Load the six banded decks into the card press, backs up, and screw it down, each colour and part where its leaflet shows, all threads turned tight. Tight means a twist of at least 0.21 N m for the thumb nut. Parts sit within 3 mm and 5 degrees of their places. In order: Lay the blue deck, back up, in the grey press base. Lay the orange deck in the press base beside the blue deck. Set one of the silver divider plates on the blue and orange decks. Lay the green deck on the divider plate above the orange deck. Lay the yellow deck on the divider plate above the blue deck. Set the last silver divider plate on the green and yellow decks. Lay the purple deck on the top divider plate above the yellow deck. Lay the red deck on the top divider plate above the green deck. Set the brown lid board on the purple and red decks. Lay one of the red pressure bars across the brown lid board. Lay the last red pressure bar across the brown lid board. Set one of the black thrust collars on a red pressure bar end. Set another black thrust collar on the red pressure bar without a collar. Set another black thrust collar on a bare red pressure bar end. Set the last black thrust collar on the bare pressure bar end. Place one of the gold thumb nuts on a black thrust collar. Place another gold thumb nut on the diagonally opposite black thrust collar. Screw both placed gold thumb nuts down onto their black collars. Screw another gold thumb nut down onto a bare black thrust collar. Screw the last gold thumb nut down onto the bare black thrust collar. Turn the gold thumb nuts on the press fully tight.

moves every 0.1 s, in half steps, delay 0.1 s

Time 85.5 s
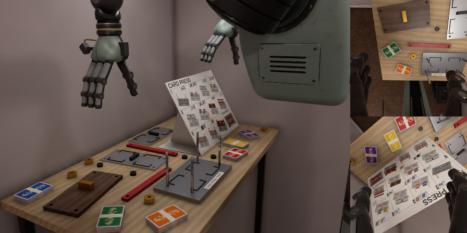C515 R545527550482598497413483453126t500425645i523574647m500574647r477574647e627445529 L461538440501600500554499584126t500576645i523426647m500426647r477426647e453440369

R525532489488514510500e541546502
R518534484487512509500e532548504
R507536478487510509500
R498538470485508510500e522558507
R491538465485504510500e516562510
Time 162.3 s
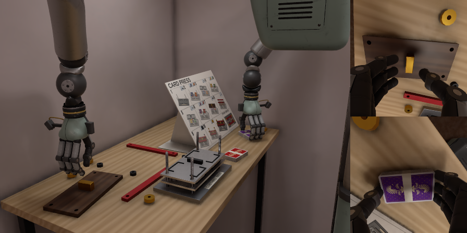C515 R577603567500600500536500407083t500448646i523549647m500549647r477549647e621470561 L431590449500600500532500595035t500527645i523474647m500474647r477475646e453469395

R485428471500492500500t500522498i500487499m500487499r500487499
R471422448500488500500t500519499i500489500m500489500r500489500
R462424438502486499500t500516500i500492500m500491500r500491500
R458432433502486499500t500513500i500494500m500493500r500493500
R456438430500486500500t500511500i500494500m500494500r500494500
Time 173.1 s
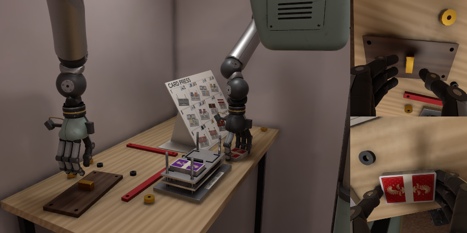C515 R552606513501600500564500577084t500449646i523551647m500551647r477551647e586486562 L431590449500600500532500595035t500527645i523474647m500474647r477475646e453469395

R502494499t500531495i500481499m500482499r500482499
R499470498501504502500t500529496i500482499m500483499r500483499
R496442498501510502500t500527496i500483499m500484499r500484499
R485424497500520500500t500524498i500485500m500487500r500487500
R475416498500530500500t500521498i500488500m500489500r500489500
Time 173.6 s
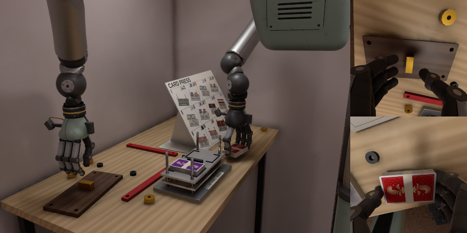C515 R552597513500600500569500573082t500449645i523550647m500550647r477550647e588481563 L432590449500600500532500595035t500527645i523474647m500474647r477475646e453469395

R466414497500536500500t500518499i500490500m500491500r500491500
R462416499502536499500t500516499i500491500m500492500r500492500
R459416498502536499500t500515499m500493500r500493500
R458416494500538497500t500514500i500492500
R456420485500538497500m500493500r500493500e441448498
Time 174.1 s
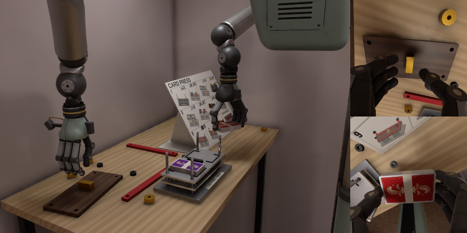C515 R541574513499600500589501546084t500449645i523550647m500550647r477550647e583472565 L431590449500600500532500595035t500527645i523474647m500474647r477475646e453469395

R454424474500536500500e424426491
R452434460502536499500e412432483 Le501504504
R455448444502536499500e400444470
R456464427500538500500e394454459
R462482419500538500500e394478451
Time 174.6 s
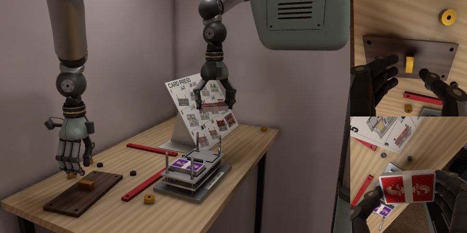C515 R527556500500600500600500508084t500448645i523550647m500550647r477550647e558455558 L431590449500600500532500595035t500527645i523474647m500474647r477475646e453469395

R466504418500536500500e400502449
R471524420500536500500
R477548433500536500500
R481566445498538501500
R488578465498536501500
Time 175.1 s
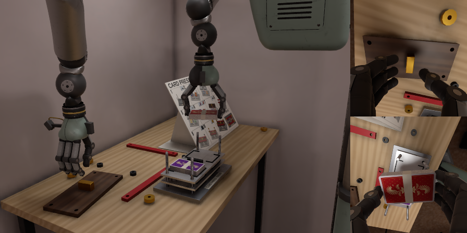C515 R519566480501600500596500473084t500448645i523550647m500550647r477550647e535463544 L431590449500600500532500595035t500527645i523474647m500474647r477475646e453469395

R495582478501534502500
R498572489501530502500
R502552496498522501500
R503528500498512501500
R503508500
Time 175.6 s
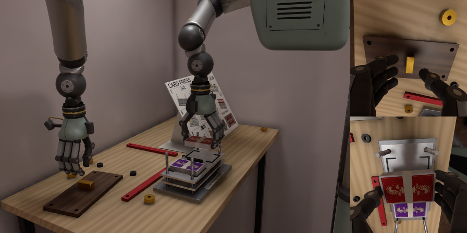C515 R518583477500600500587500451084t500448645i523550647m500550647r477550647e533477540 L431590449500600500532500595035t500527645i523474647m500474647r477475646e453469395

hold
hold
R505512506498500504500 L507520499i500501500m500501500
R509526513497500508500 L513542500t500496499i500503499m500503499r500502500
R509530513497500508500e527516519 L516552500t500499500i500502500m500502500r500501500
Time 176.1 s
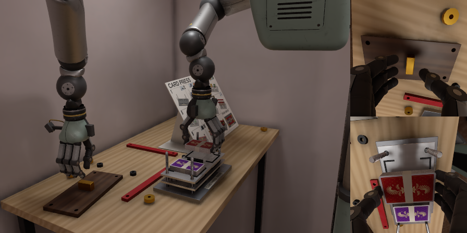C515 R519586479497600499587502451084t500448645i523550647m500550647r477550647e536480543 L433595449500600500532500595034t500527645i523475647m500475647r477475646e454473396

R507526508495500507500e522512516 L511546501t500498500e511550506
R505520503 L507538499t500493498i500504499m500504499r500503499
R503512500 L505526496t500499500i500501500m500501500r500500501
R503504497
R507500499 L502500499t500503501i500498500m500498500
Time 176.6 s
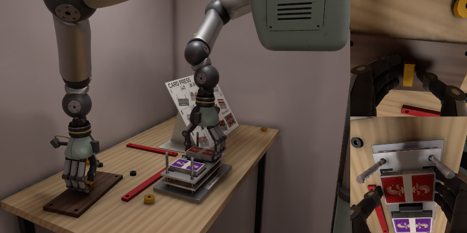C515 R520591480495600497587503451084t500448645i523550647m500550647r477550647e539482545 L434604449500600500532500595028t500524644i523478646m500478646r477476647e455481397

R506502500502500496500 L502498499t500502501i500499500m500499500
R503504500505500490500
R500502497 Lr500501499
hold
hold
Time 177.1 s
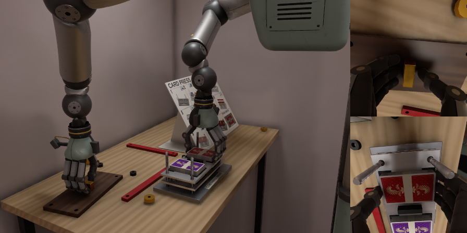C515 R520592480499600499587501451084t500448645i523550647m500550647r477550647e537482542 L434604449500600500532500595031t500525645i523477646m500477646r477477646e455481397

hold
hold
hold
R503500500 L503498500
R504500502
L503496500
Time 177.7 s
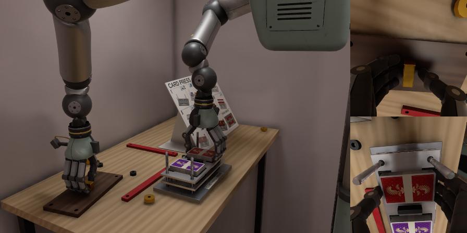C515 R520592480499600499587501451084t500448645i523550647m500550647r477550647e537482543 L434604449500600500532500595031t500525645i523477646m500477646r477477646e455481397

hold
hold
Rt500511500i500495500m500495500r500495500 L502500499t500498500i500501500m500501500r500501500
R503502500t500504500i500498500m500498500r500498500 L500500500t500495500i500505500m500504500r500504500
R503500500t500499500i500501500m500501500r500501500 Lt500492500i500508500m500508500r500508500
L504498499t500489500i500510500m500511500r500511500
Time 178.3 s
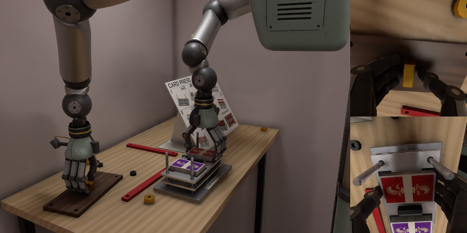C515 R520592480499600499587501451085t500447645i523550647m500550647r477550647e537482543 L434604449500600500532500595024t500522645i523480646m500480646r477480646e455481397

Rt500499500i500501500m500501500r500501500 Lt500496499i500501500m500501500r500501500
R502498499i500501500m500501500r500501500 Lt500488495i500505498m500505498r500505498
R502496499t500497500i500503500m500503500r500503500 Lt500479490i500510496m500510496r500510496
R502490499t500493500i500506500m500507500r500507500 Lt500475486i500514494m500514494r500514494
R502470499m500506500r500506500 Lr500514495
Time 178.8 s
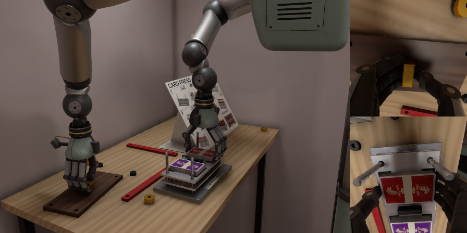C515 R520592480499600499587501451090t500445645i523553647m500553647r477553647e537482543 L434604449500600500532500595013t500515644i523485646m500484646r477484646e455481397

R502452499t500496500 Lt500476487i500514494m500515494r500515494
R502448499t500499500 L502496499i500514495
R503456500 Lm500514495
R502474499
R502490499
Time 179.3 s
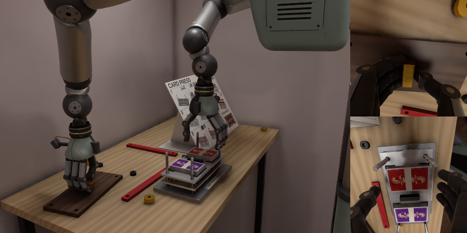C515 R520580481499600499587501451099t500441645i523557647m500557647r477557647e537475544 L434604449500600500532500595012t500514643i523485646m500485646r477485646e455481397

hold
hold
R475492495500488500500t500503500i500498500m500499500r500499500 L502494499
R445484492500472500500t500506500i500495500m500496500r500495500 L502486499
R422480501503460500500t500510500i500491500m500492500r500492500e468466478 L504464499502502499500
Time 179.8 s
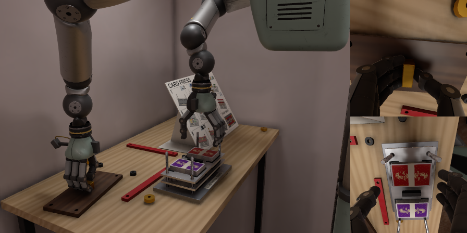C515 R514579480499600499592500460096t500442645i523555647m500557647r477556647e534473542 L434603449500600500532500595012t500514643i523485646m500485646r477485646e455480397

R408482516501452502500t500511500i500489500m500489500r500489500e474462482 L510442499
R407484533500450500500i500488500m500489500r500489500 L530422504500502500500
R413488549500450500500t500506500i500488500m500489500r500488500 L553412510500504500500
R420492561498450501500t500505500i500488500m500489500r500488500 L564414510498506501500
R424496568501448502500t500506500i500490500m500488500r500488500 L571422512498506501500
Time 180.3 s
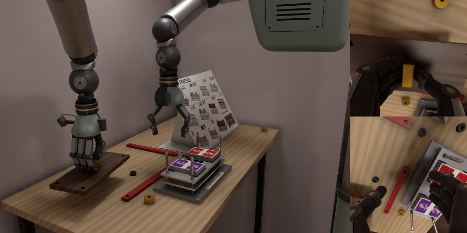C515 R489575490500600499600500506070t500453645i523539647m500541647r477540647e530465539 L443584451500600500535500594012t500514643i523485646m500485646r477485646e452467391

R425498572501448502500t500507500i500495500m500495500r500495500 L580430516500506500500
R428500575500450500500t500508500i500496500m500495500r500495500e483482483 L585440516
R435506577500450500500t500510500m500497500 L590452515499504498500
R440516581501448502500t500503500i500497500 L595462516499506498500
R451528584500448503500t500512498i500492499m500491499r500492499 L602472518500506500500
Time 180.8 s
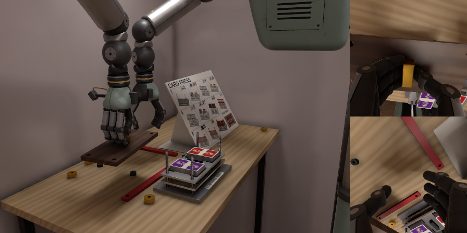C515 R469577511500600499585500553052t500463645i523532647m500533647r477533647e526462535 L467569456500600500540500592012t500514643i523485646m500485646r477485646e452459393

R462538585500448503500t500502500i500499500m500499500r500499500e487538485 L604482519500506500500
R478550582501448502500t500504500i500499500m500498500r500499500e495562488 L605490521
R493556575501452502500t500499500i500504500m500503500r500503500e499568490 L602494520499504498500
R504552557501462502500e502552490 L602496520500506500500
R509538538501472502500i500502500e501540492 L602498518500506500500t500477488i500515494m500515494
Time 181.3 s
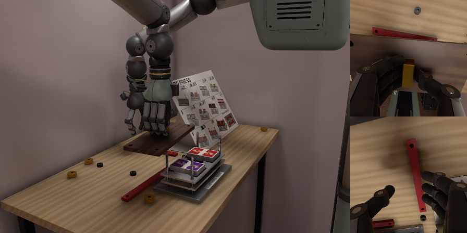C515 R463591533500600499554500584047t500466645i523531646m500531647r477531647e525474532 L495567462500600500544500590012t500514643i523485646m500485646r477485646e457461409

R507518518501484502500 L601498516500504500500
R504504505 L598498516500504500500
L577498513500504500500
L555496508500504500500
L528496502
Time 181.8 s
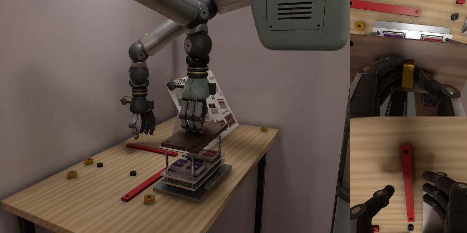C515 R464594536500600500548500588048t500466645i523532646m500532647r477532646e526477532 L518567467500600500548500588012t500514643i523485646m500485646r477485646e466464425

hold
L500498497
hold
hold
hold
R503496497
